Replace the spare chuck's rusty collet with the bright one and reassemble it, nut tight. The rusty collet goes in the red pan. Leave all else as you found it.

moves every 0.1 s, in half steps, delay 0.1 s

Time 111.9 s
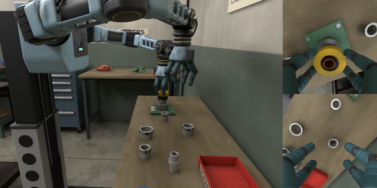C516 R536537421500600500585500553052t519466631i519534631m481534631r481466631e490476360 L527561477500600500454500411047t519532631i519468631m481468631r481531631e484496540

L498500500500498500500t500494498i500509498m500509498r500491498
Lt500489497i500518495m500518495r500481495
L498496500t500484495i500526492m500526492r500474492
L498486500500496500500
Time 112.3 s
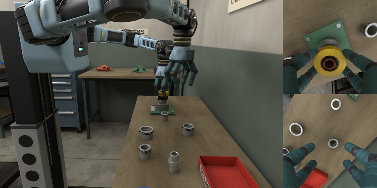C516 R536537421500600500585500553052t519466631i519534631m481534631r481466631e490476360 L527561477500600500455500411042t519529631i519471631m481471631r481529631e484496540

R498500502500502500500 L500470502500492500500
R496502515500510500500 L507450513500486500500
R492506533500520500500 L519436528500480500500
R486512560500542500500 L538454558500474500500
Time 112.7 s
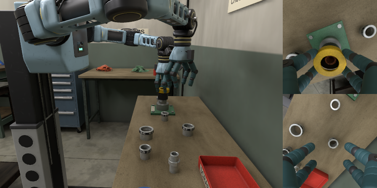C516 R536537422500600500586500550052t519466631i519534631m481534631r481466631e490476360 L528555478500600500459500409041t519528630i519471631m481471631r481529631e484494540

R483516584500564500500 L557482582500468500500
R479520605500584500500e525502582 L571512601500462500500
R478522615500598500500e522500594 L576526608502458500500
R477522619502606498500 L576532608502456498500
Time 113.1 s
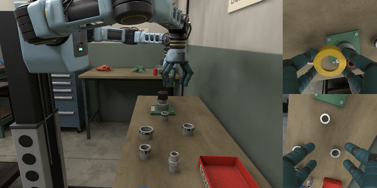C516 R534540436500600500599501516052t519466631i519534631m481534631r481466631e494476369 L537552491499600499477499403041t519528630i519471631m481471631r481529631e482492544

R476522617502610498500 L574536609502454498500
R474522617502612498500 L574540605502454498500
R474524617502612498500e500514611 L569550599502454498500
R476530617502612498500e493518617 L555574577502458498500
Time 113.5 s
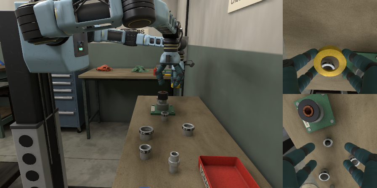C516 R530544456500600500589500455052t519466631i519534631m481534631r481466631e496477386 L551559509499600499503499400041t519528630i519471631m481471631r481529631e482494543

R478538611502612498500e484522612 L536596552502460498500
R482554590502612498500e482536598 L517604526502466498500
R485570566502610498500e482544578 L505594510502470498500
R490572535502602498500e487544548 L498572500502478498500
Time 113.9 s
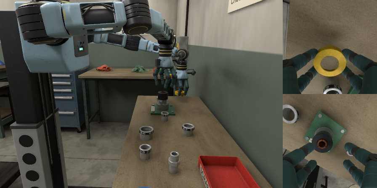C516 R527551474500600499544499410052t519466631i519534631m481534631r481466631e494480404 L557574518499600499525499403041t519528630i519471631m481471631r481529631e484500538

R494564515502590498500e491536527 L498550496502486498500
R496548502502570498500e496526515 L498528496502492498500
R498536498502548498500e497518510
hold
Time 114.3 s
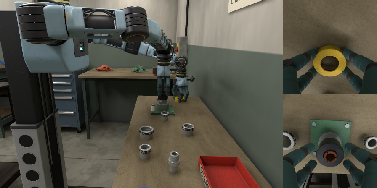C516 R527561477500600500496500400052t519466631i519534631m481534631r481466631e493486411 L557582518500600500534500406041t519528630i519471631m481471631r481529631e485505534

R498510496500512500500
R498502496500504500500
hold
hold
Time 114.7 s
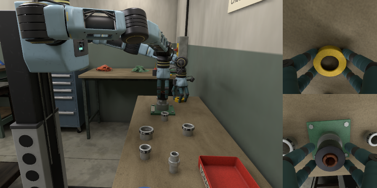C516 R527563477500600500488500401052t519466631i519534631m481534631r481466631e493487411 L557583518500600500534500406041t519528630i519471631m481471631r481529631e485505534

R498498498
hold
L496498496
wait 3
R498498496t500505500i500495500m500495500r500505500 Lt499489498i501519495m501519495r501481495
R498500496500502500500 Lt500496500i500507499m500506499r500494499
Rt500505500i500495500m500495500r500505500 Lt500501500i500499500m500499500r500501500
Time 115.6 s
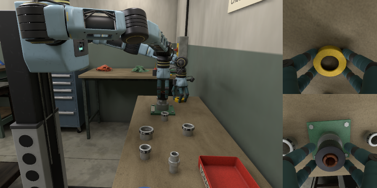C516 R527563477500600500488500401048t519468631i519532631m481532631r481468631e493488412 L557583518500600500534500406042t519529630i519471631m481471631r481529631e485505534

R498500496t500505500i500495500m500495500r500505500 L496496498t500503500i500497500m500497500r500503500
Rt500505500i500495500m500495500r500505500 L498486498t500504500i500495500m500495500r500505500
R498498496t500506500i500495500m500495500r500505500 L498474498t500507500i500493500m500493500r500507500
Rt500501500i500499500m500499500r500505500 L498452498
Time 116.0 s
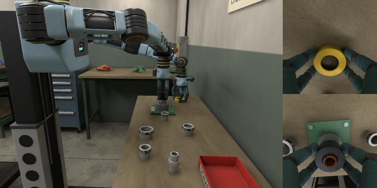C516 R527564477500600499487499401037t519474631i519527631m481527631r481473631e493488412 L557582518500600500534500406050t519533631i519467631m481467631r481533631e485505535

R498498496500498500500t500510497i500486496m500486496r500514496 L496432496t500503500i500497500m500497500r500503500
Rt500520493i500471489m500471489r500528489 L498414496
Rt500527488i500461480m500461480r500538480 L498410496
R498496496502492500500i500463481m500462481r500537481 L498420496
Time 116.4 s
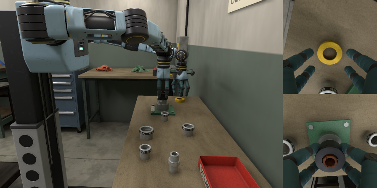C516 R527564477500600499488499401032t519476631i519524631m481525631r481476631e493488411 L557571518501600500534500406058t519537631i519463631m481463631r481537631e484501538

R498496496502484500500 L496438498
R498496496502464500500 L496464498
R498496496500442498500 L498482498
R498496496500408498500
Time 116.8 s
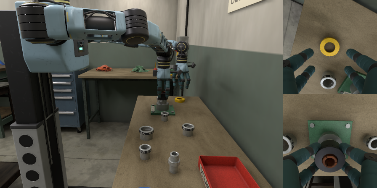C516 R527564477500600500500500400031t520477630i519524630m481524630r481476630e493488411 L557561518501600500534500406058t519537631i519463631m481463631r481537631e484496540

R498496496500378500500e500506502
R498496496500360500500 Le505498493
R498496496500352500500
R498496496500350500500
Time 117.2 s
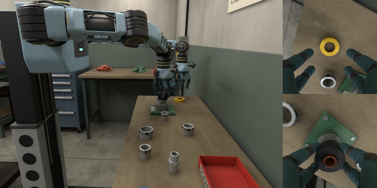C516 R527564477500600500563499422031t520477630i519524630m481524630r481476630e493489411 L557561518500600500534500406058t519537631i519463631m481463631r481537631e484496540

R498496496500348500500
R498496496500348502500e498506500
R498496496500348502500
R498496498500348502500
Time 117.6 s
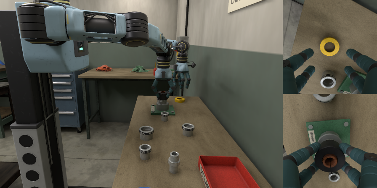C516 R527564477500600500600500498031t520477630i519524630m481524630r481476630e493490410 L557561518500600500534500406058t519537631i519463631m481463631r481537631e484495540

R498496498500348500500
R498496498500348500500e498508504
R498496496500350500500
R498496496500350500500
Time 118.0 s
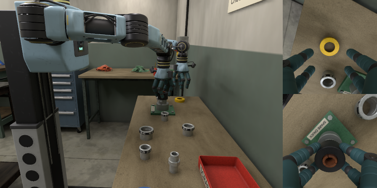C516 R527564477500600500566500575031t520477630i519524630m481524630r481476630e493491410 L557561517500600500534500406058t519537631i519463631m481463631r481537631e484495540

R498496496500350500500e501504506
R498496496498348500500
R498496498498348500500
R496496498498348500500e497506510
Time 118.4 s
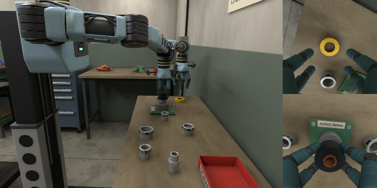C516 R527564477500600500486500599031t520477630i519524630m481524630r481476630e493492409 L557561518500600500534500406058t519537631i519463631m481463631r481537631e484495540

R496496496498348500500
R496496496498348500500
R498496496500348500500e499500506
R498496496500350500500
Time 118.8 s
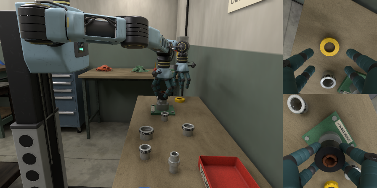C516 R527563477499600500415499553031t520477630i519524630m481524630r481476630e493493410 L557561518500600500534500406058t519537631i519463631m481463631r481537631e484496540

R498496496500350498500
R496496496500350498500t498524490i501463481m501463481r501536481
R498496496500352498500i501463481m501463481r501536481e501502506
R498496496500368498500i501463481m501463481r501536481
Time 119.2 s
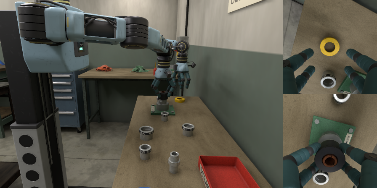C516 R527563477500600500405500470031t519477630i519524630m481524630r481476630e493493409 L557561518500600500534500406058t519537631i519463631m481463631r481537631e484495540

R498496496500392498500i501463481m501463481r501536481
R498496496500432498500i501463481m501463481r501536481
Ri501463481m501463481r501536481
R498496496500488500500i501463481m501463481r501536481
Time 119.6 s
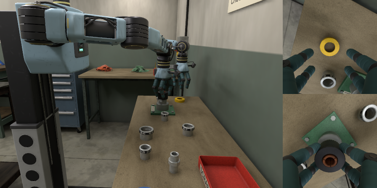C516 R527563477500600500437500423031t519477630i519524630m481524630r481476630e493493409 L557561518500600500534500406058t519537631i519463631m481463631r481537631e484496540

Ri501463481m501463481r501536481
Ri501463481m501463481r501536481
Ri501463481m501463481r501536481
R498496496500502498500t499513496i501480493m501480493r501520493
R498496496500504498500t500501500i500501500m500501500r500499500
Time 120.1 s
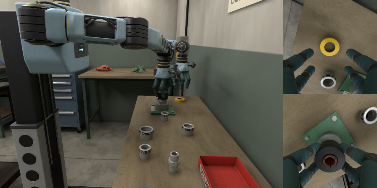C516 R527563477500600499439499421031t519476630i519524630m481524630r481476630e493493410 L557561518500600500534500406058t519537631i519463631m481463631r481537631e484496540

R498498496500516498500t500498500i500502500m500502500r500498500
R498498496502536500500t500496500i500504500m500504500r500496500
R498498496502570500500t500495500i500505500m500505500r500495500e498494502
R496498498502606500500t500494500i500506500m500505500r500494500
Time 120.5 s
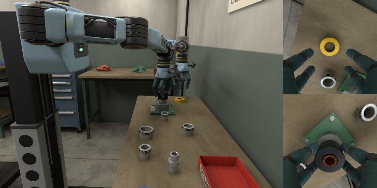C516 R527563477500600500430500429039t519472631i519528631m481528631r481472631e493493410 L557561518500600500534500406058t519537631i519463631m481463631r481537631e484496540

R496498498500632500500t499496500i500504500
R496500498500644500500r500498500
R496498498500650500500e499500508
R496498498500652500500
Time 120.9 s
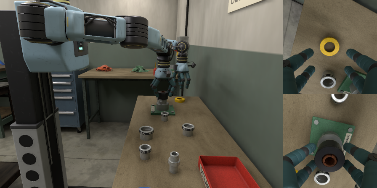C516 R527563477500600500400500494048t518468631i519532631m481532631r481468631e493493410 L557561518500600500534500406058t519537631i519463631m481463631r481537631e484495540

R498498498500652500500
R498498496500652500500e499496506
R498498496500650500500
R498498496500650500500
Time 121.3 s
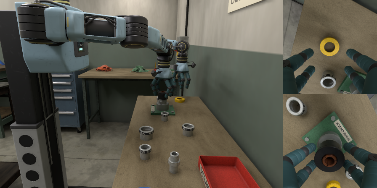C516 R527563477499600499431500573048t518468631i519532631m481532631r481468631e493492410 L557561518500600500534500406058t519537631i519463631m481463631r481537631e484495540

R498498498502650500500
R498498498502652498500e500496504
R498498498502652498500
R498498496500652500500
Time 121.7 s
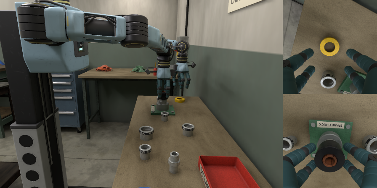C516 R527563477500600500511500599048t518468631i519532631m481532631r481468631e493492410 L557561518500600500534500406058t519537631i519463631m481463631r481537631e484495540

R496498496500652500500e499498506
R498498496500652500500
R498498498502652500500e498492502
R498498498502652500500
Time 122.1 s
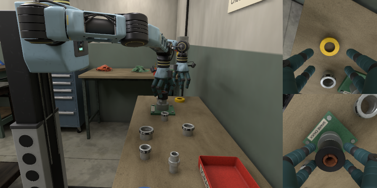C516 R527563477500600500583500556048t518468631i519532631m481532631r481468631e493491410 L557561518500600500534500406058t519537631i519463631m481463631r481537631e484495540

R496498498502652500500
R498500496500652500500e499498506
R498500496500652498500
R498498496500652498500
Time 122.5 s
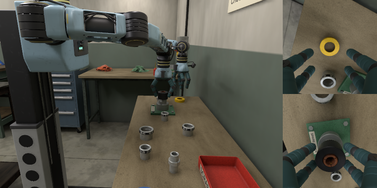C516 R527563477500600500596500472048t518468631i519532631m481532631r481468631e493490410 L557561518500600500534500406058t519537631i519463631m481463631r481537631e484495540

R496498498500650498500e497490506
R496498496502650500500
R498498498502640500500
R498498498502622500500
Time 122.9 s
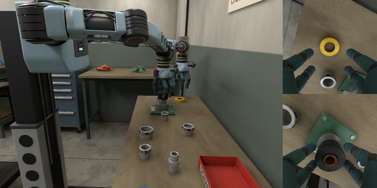C516 R527563477500600500541500409048t518468631i519532631m481532631r481468631e493488411 L557561518500600500534500406058t519537631i519463631m481463631r481537631e484495540

R498498498500588500500
R498498496500550500500
hold
hold
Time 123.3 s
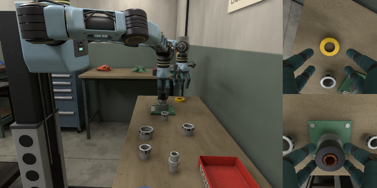C516 R527563477500600500494500400048t518468631i519532631m481532631r481468631e493488411 L557561518500600500534500406058t519537631i519463631m481463631r481537631e484495540

hold
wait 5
Rt500505501i500495501m500495501r500505501
R496500496500498500500
R498500496500492500500t500505500m500495500
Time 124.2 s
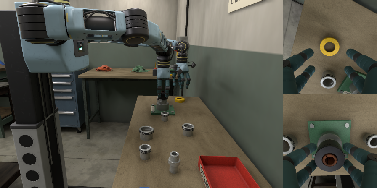C516 R527563477500600500493500400044t518470631i519530631m481530631r481470631e493488411 L557561518500600500534500406058t519537631i519463631m481463631r481537631e484495540

R498498496500484500500t500505500i500495500m500495500r500505500
R498498496500462500500t500501500i500494500m500494500r500506500e500496504
R498498496500436500500t500501500i500498500m500499500r500502500
R496498496500402500500t500507498i500490497m500490497r500510497
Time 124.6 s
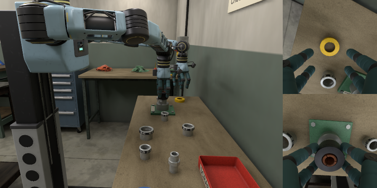C516 R527563477500600500506500400037t518473632i519526632m481526632r481473632e493488410 L557561518500600500534500406058t519537631i519463631m481463631r481537631e484495540

R498498496500376500500t500514496i500482494m500482494r500519494
R498498496500360500500t500517495i500476491m500477492r500524491
R498496496500354500500t500516495i500476491m500477492r500524491e500508500
R496496496500352500500
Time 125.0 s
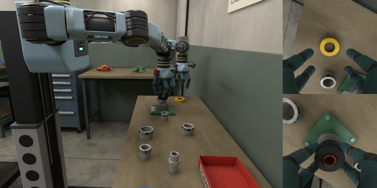C516 R527563477500600500568500427033t519475631i519525631m481524631r481475631e493489410 L557561518500600500534500406058t519537631i519463631m481463631r481537631e484495540

R496496496500352500500
R496496496500350500500i500476491e500508502
R496496496500350500500
R496496496500350500500
